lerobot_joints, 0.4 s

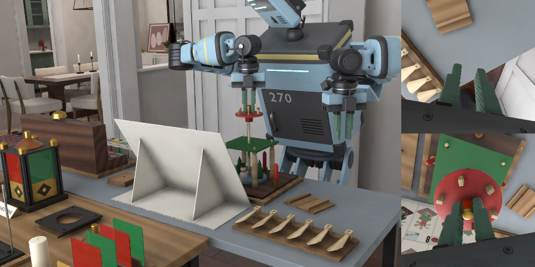R joints 124 17 -83 108 103 -97 62, 393 -17 270, 0 0 -100, -50 86 0, 15. L joints 144 62 -116 112 -76 86 -89, 451 330 232, 0 0 -100, -70 71 0, 20. Torso joints 437. Base. Camera 1658 788 551, -76 -61 -24, -62 78 -4
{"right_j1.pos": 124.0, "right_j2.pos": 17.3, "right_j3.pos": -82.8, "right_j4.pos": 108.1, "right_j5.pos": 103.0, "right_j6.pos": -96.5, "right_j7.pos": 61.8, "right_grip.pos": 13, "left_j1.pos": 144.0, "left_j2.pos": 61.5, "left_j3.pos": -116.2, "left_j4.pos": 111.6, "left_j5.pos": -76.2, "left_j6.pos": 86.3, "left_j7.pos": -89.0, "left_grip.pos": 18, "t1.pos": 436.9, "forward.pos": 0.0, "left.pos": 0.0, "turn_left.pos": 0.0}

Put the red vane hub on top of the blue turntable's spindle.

{"right_j1.pos": 123.4, "right_j2.pos": 17.6, "right_j3.pos": -83.2, "right_j4.pos": 108.3, "right_j5.pos": 102.2, "right_j6.pos": -96.1, "right_j7.pos": 61.7, "right_grip.pos": 0, "left_j1.pos": 144.0, "left_j2.pos": 61.5, "left_j3.pos": -116.2, "left_j4.pos": 111.6, "left_j5.pos": -76.2, "left_j6.pos": 86.3, "left_j7.pos": -89.0, "left_grip.pos": 18, "t1.pos": 436.9, "forward.pos": -0.1, "left.pos": -0.1, "turn_left.pos": 0.0}
